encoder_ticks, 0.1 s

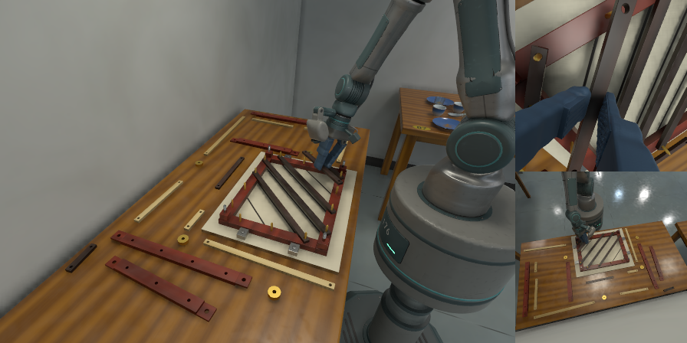R joints 44 18 141 48 22 -21, 340 -207 81, 27 12 -95, 89 35 30, 14. Torso joints 202. Base. Camera 577 563 576, -4 -83 -56, -100 4 2
2551,2249,3649,2599,2293,1809,14,202,0,0,2048

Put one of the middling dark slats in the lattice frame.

2550,2255,3650,2614,2286,1793,8,202,0,0,2048
